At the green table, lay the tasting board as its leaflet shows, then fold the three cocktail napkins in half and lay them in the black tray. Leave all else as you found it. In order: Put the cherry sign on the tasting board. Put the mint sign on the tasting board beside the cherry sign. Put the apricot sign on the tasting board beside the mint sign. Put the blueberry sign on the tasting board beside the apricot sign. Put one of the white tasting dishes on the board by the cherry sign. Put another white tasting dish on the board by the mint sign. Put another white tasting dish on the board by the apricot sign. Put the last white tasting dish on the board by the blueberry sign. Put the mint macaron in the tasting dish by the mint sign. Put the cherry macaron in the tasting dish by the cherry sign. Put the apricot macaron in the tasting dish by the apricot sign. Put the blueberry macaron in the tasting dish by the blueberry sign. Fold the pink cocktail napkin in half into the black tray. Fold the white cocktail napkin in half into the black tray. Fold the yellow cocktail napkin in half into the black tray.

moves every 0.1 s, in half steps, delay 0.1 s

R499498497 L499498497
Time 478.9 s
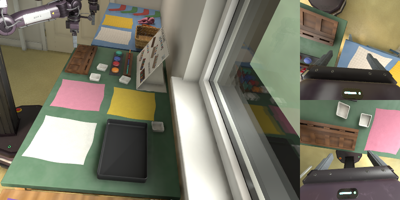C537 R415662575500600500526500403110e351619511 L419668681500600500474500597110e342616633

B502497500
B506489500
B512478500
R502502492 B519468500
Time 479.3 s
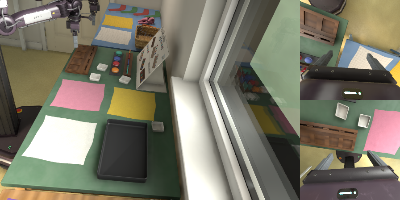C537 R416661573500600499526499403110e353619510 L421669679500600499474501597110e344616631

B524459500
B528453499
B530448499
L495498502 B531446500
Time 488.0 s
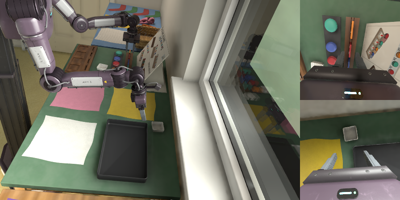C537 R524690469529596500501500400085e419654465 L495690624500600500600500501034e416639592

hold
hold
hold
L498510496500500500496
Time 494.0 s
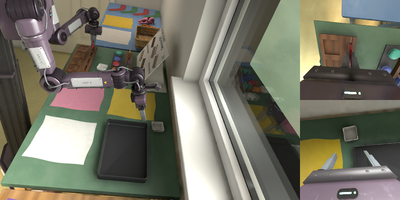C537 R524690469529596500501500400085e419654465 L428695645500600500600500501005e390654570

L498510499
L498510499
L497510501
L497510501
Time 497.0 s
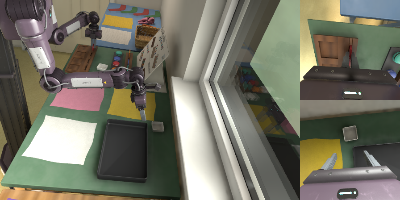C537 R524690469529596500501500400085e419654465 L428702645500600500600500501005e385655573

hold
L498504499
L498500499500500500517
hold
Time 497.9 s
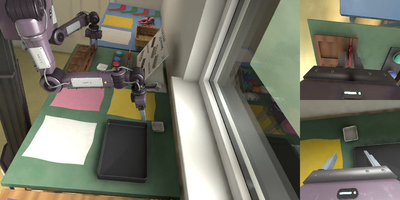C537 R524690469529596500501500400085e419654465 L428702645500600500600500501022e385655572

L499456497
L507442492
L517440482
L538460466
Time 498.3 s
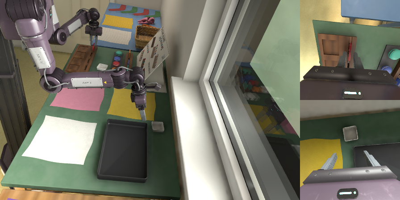C537 R524690469529596500501500400085e419654465 L429694644500600500600500501022e390654570

L555484451e493502489
L562496443e476506493
L561498440e479504500
L563500441e492502502
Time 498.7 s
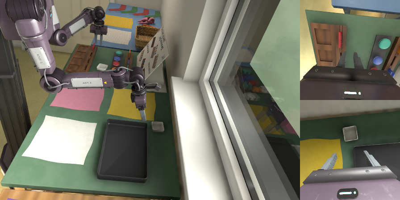C537 R525690469529596500501500400085e419654465 L440689635500600500600500501022e390654567

L563500441e502500504
L563500441e509498505
L565498442e511498509
L565498442
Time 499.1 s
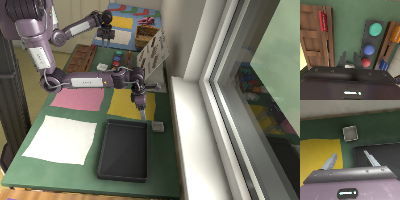C537 R524690469529596500501500400085e419654465 L454689622500600500600500501022e389654568

L562498443
L563498441
L563498441
L562498443
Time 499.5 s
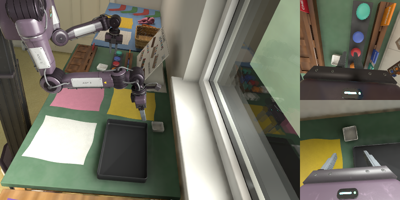C537 R524690469529596500501500400085e419654465 L471689608500600500600500501022e395653571

L562498443
L563498441
L562500443
L561506445
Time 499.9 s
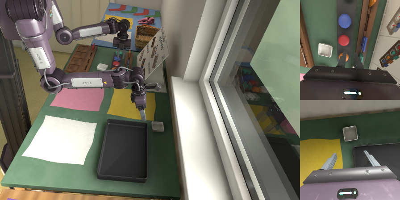C537 R525690469529596500501500400085e419654465 L483689596499600500600500501022e400651572

L556518449
L534538469
L511556488
L499554497
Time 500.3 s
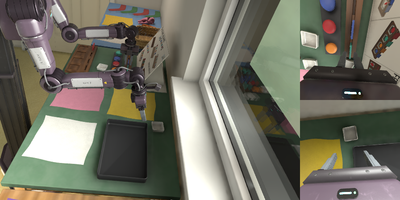C537 R525690469529596500501500400085e419654465 L495694586499600500600501501022e408648575

L497538501
L497520501
hold
hold
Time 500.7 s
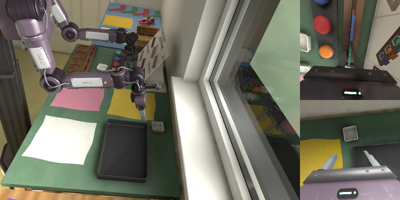C537 R524690469529596500501500400085e419654465 L495703586500600500600500501022e407648578

L497498501
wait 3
L497498501
hold
hold
L497498501500500500497
L495498502500500500495
hold
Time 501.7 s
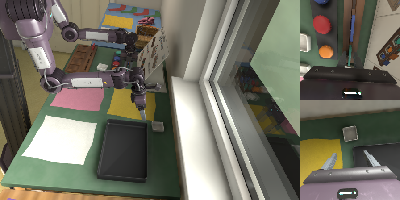C537 R525690469529596500501500400085e419654465 L495703586500600500600500501022e407648578

hold
hold
L500500500500500500495
hold
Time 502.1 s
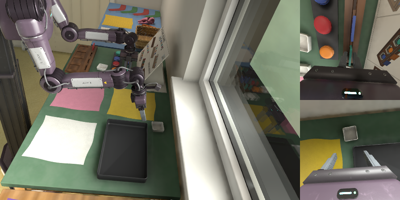C537 R524690469529596500501500400085e419654465 L495703586500600500600500501017e406648578

L497498501500500500496
hold
L497498501498500499497
hold
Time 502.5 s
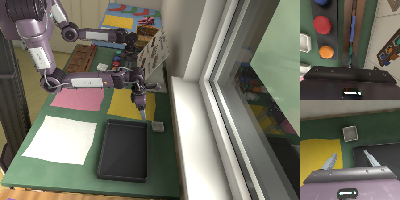C537 R525690469529596500501500400085e419654465 L495703586500600500600500501005e407648578

hold
hold
L498480499
L496460500500500500504
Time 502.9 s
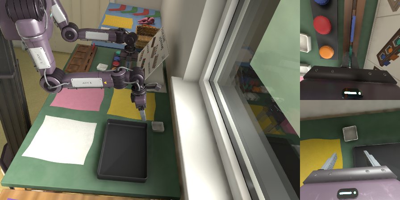C537 R525690469529596500501500400085e419654465 L495702586500600499600500501005e407648578

L492446502
L484442507
L464454519
L443474532
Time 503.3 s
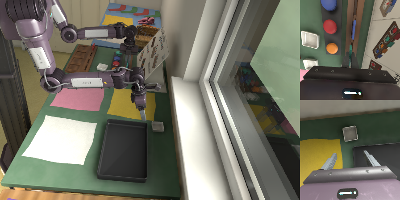C537 R525690469529596500501500400085e419654465 L493691587500600499600500501005e406648574

L431490537
L430496539
L430500539
L431500537
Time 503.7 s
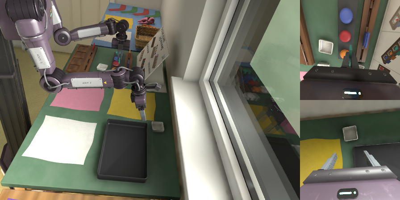C537 R524690469529596500501500400085e419654465 L476689596500600499600500501005e395653568

L431500537
L430500539e456510493
L430500539e452510496
L430498539e455508495
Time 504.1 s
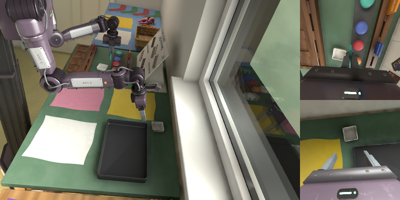C537 R524690469529596500501500400085e419654465 L462689604500600499600500501005e385655565

L430498539e458504492
L431500537e461502492
L431500537e464502491
L431500537e463502493
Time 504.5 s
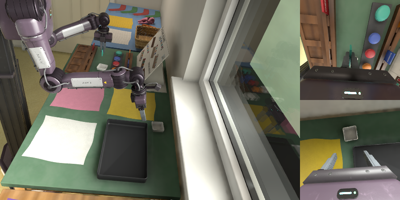C537 R524690469529596500501500400085e419654465 L446689613500600499600500501005e376655562

L431500537e461500496
L434502536e462500499
L440512533e467500497
L450522527e471498498
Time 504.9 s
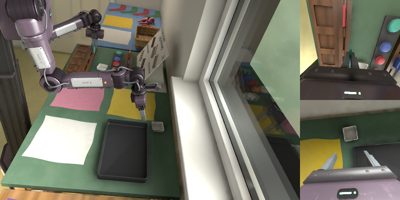C537 R524690469529596500501500400085e419654465 L434690620500600499600500501005e370655561

L471528516e475498504
L487528507
L497518501
hold
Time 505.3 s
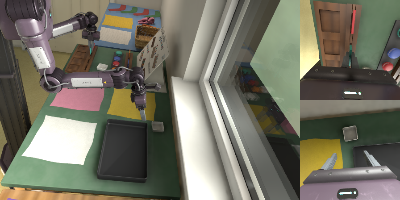C537 R524690469529596500501500400085e419654465 L428696623500600499600500501005e364655561

hold
hold
L497502501
L496506502
L497508501
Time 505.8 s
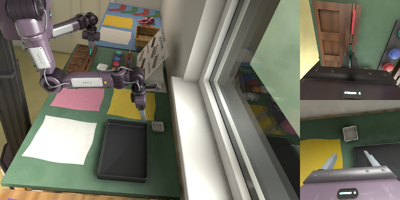C537 R524690469529596500501500400085e419654465 L428697623500600499600500501005e364655561

L497508501
L497510501
L497512501
L498512499
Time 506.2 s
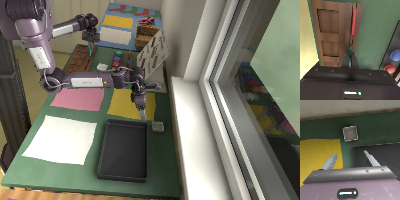C537 R524690469529596500501500400085e419654465 L428699623500600499600500501005e364655561

L498512499
L498512499
L498510499
L500506500
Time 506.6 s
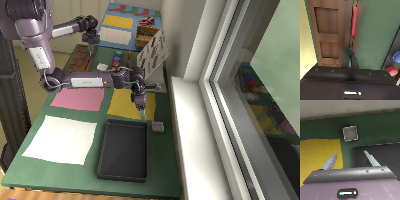C537 R524690469529596500501500400085e419654465 L428701623500600499600500501005e363655561

L499504502
hold
hold
L498504499
hold
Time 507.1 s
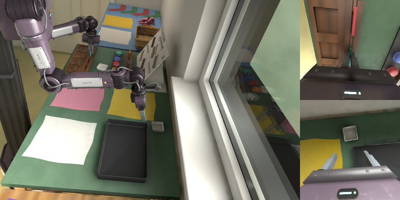C537 R524690469529596500501500400085e419654465 L428702623500600500600500501005e363655561

L498504499500500500517
L498502499
L497500501
hold
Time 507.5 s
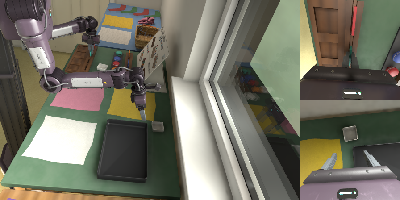C537 R524690469529596500501500400085e419654465 L428702623500600500600500501007e363655562

hold
hold
L498498499
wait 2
L498478499
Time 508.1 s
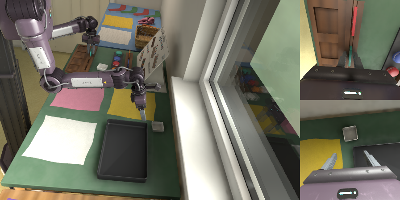C537 R524690469529596500501500400085e419654465 L428702623500600500600500501022e363655561

L500458500
L508444502
L521442507
L548460513
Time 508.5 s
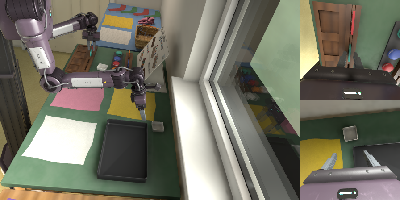C537 R524690469529596500501500400085e419654465 L429694623500600500600500501022e365655562

L570484519
L578496524
L580498525
L581498523
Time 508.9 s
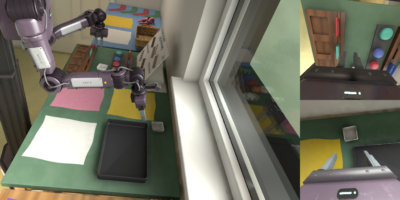C537 R525690469529596500501500400085e419654465 L443689627499600500600501501022e376656571

L579498522
L579498522
L581498523
L580498525
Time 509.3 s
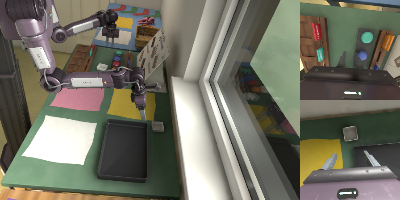C537 R524690469529596500501500400085e419654465 L463689633499600500600501501022e393653584

L579498522
L579498522
L579498522
L578506521
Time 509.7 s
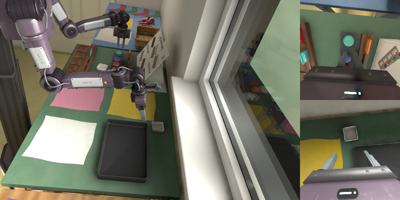C537 R525690469529596500501500400085e419654465 L479689638499600500600501502022e403647591

L570518519
L544538511
L516554504
L500552500
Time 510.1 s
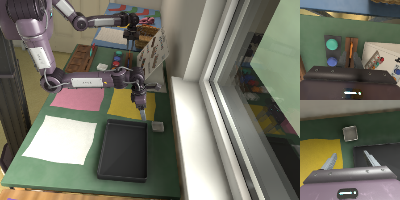C537 R525690469529596500501500400085e419654465 L494696642499600500600501502022e415637599

L497538498
L497520498
hold
hold
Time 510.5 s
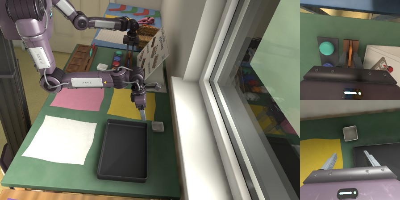C537 R524690469529596500501500400085e419654465 L494703642500600500600500501022e415637599

hold
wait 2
L498498496
hold
hold
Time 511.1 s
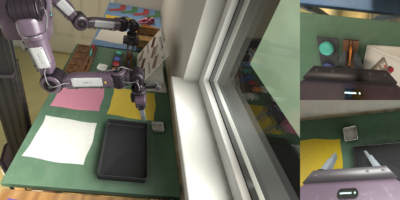C537 R524690469529596500501500400085e419654465 L494703642500600500600500501022e415638599

hold
L498496499500500500497
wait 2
L497498498501500498495
hold
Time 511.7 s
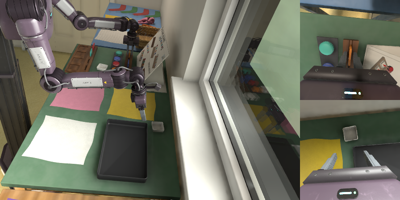C537 R524690469529596500501500400085e419654465 L494703642500600500600500501015e415638599

L498500496500500500495
L499498497
L498498499500500500497
hold
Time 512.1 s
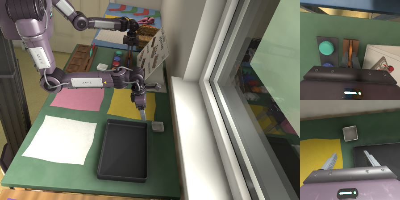C537 R524690469529596500501500400085e419654465 L494703642500600500600500501005e415638599

L497498501500500500497
hold
L498498499
L497498498500500500504
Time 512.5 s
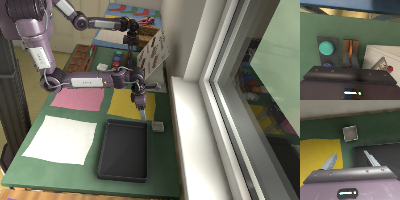C537 R524690469529596500501500400085e419654465 L494703642500600500600500501005e415638599

hold
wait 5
L498482499
L498462499
L496448495
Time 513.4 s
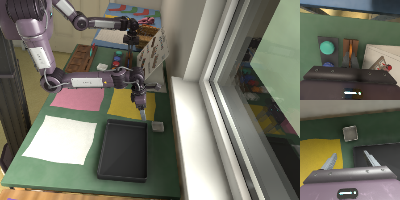C537 R525690469529596500501500400085e419654465 L494699642500600500600500501005e414638599

L487444490
L470452481
L451468470
L441486462
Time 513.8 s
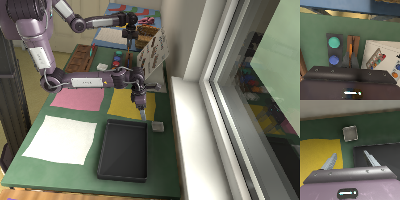C537 R525690469529596500501500400085e419654465 L488689638500600500600500502005e409643594

L438496460
L436500459
L438500460e446530469
L438500460
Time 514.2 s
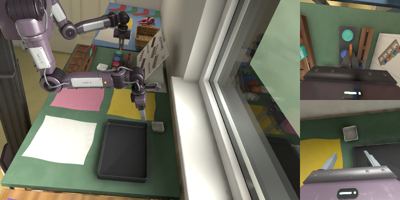C537 R524690469529596500501500400085e419654465 L475689630500600500600500502005e397651586

L437500462
L437500462
L438500460
L438498460
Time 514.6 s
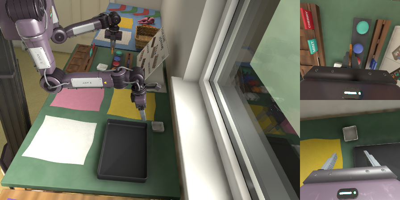C537 R524690469529596500501500400085e419654465 L462689621500600500600500501005e384655578

L438498460
L438500460
L438500460
L437500462
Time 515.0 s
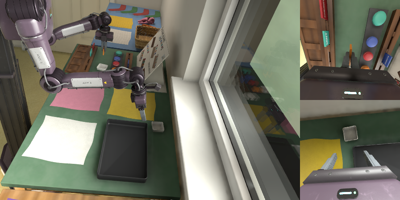C537 R524690469529596500501500400085e419654465 L450689613500600500600500501005e375657571

L437500462
L437500462
L439504461
L446514465
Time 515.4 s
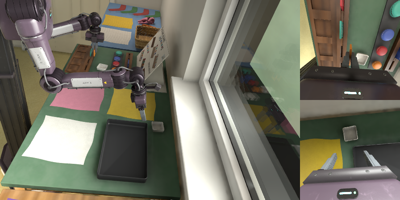C537 R524690469529596500501500400085e419654465 L435689604500600500600500501005e357654561

L457524474
L474528485
L490526494
L497518501
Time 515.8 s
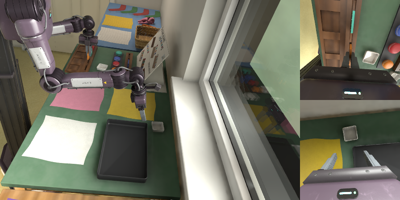C537 R524690469529596500501500400085e419654465 L429694600500600500600500501005e350652558

L499506502
hold
hold
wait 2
L499500502
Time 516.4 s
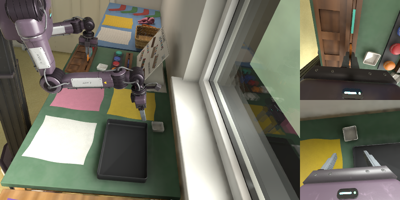C537 R524690469529596500501500400085e419654465 L429696600500600500600500501005e349651558

hold
hold
hold
L497502501
L498506499
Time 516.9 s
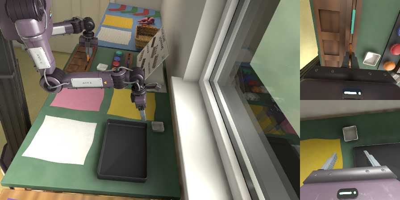C537 R524690469529596500501500400085e419654465 L429696600500600500600500501005e349651558

L498508499
L497510501
L497512501
L498512499
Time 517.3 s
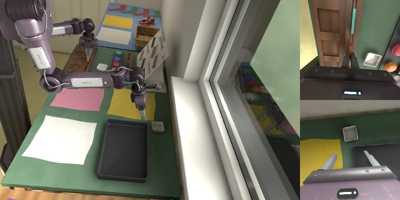C537 R524690469529596500501500400085e419654465 L429698600500600500600500501005e349651558

L498512499
L498514499
L498518499
L497522501
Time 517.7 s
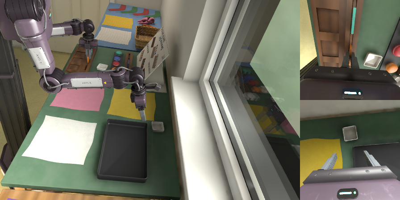C537 R524690468529596500501500400085e419654465 L429699600500600502600500502005e348651560

L497524501
hold
L496524502
L499514506497500498504
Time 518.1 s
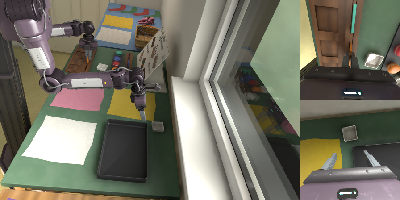C537 R524690468529596500501500400085e420654464 L429701599500600501600500501006e348651560

hold
hold
hold
hold
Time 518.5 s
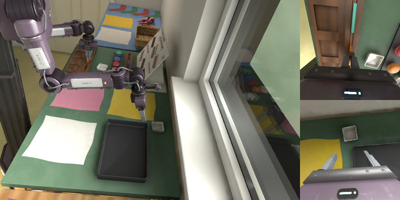C537 R524690468529596500501500400085e420654464 L429701599500600500600500501005e349651558

hold
L497506505
L497500505
L498494503
L497486501
